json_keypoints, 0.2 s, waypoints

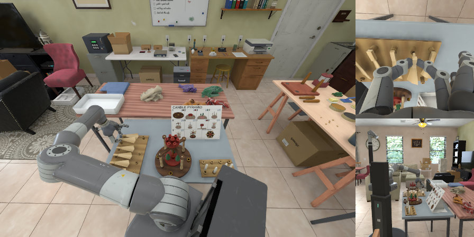R 654 -208 79, -16 -16 -98, 47 -88 7, 5, tips 0 -16 175, 30 112 167, 0 12 177, -30 112 166. Base. Head -61 44. Camera -20 85 864, 35 -62 -70, -87 -49 0
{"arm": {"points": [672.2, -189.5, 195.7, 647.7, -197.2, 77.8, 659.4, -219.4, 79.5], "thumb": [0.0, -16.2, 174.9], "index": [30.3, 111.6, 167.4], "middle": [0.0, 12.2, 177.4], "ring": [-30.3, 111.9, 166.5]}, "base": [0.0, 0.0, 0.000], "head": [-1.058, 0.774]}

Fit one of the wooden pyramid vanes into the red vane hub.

{"arm": {"points": [669.1, -189.9, 205.6, 645.8, -200.1, 87.9, 655.3, -217.7, 89.2], "thumb": [0.0, 8.0, 163.3], "index": [30.3, 103.6, 172.4], "middle": [0.0, -23.8, 156.4], "ring": [-30.3, 103.8, 171.5]}}
